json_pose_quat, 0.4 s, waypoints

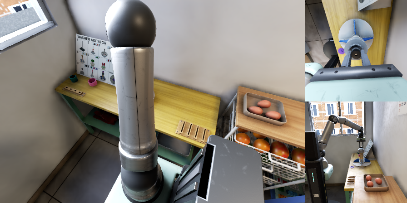R 308 -445 245, 0 0 -100, -2 -100 0, 28. Camera -37 80 711, 25 -58 -77, -92 -40 0
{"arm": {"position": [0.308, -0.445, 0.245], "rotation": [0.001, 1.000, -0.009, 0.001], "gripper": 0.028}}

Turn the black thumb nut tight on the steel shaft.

{"arm": {"position": [0.308, -0.444, 0.245], "rotation": [0.001, 0.998, -0.070, 0.001], "gripper": 0.022}}
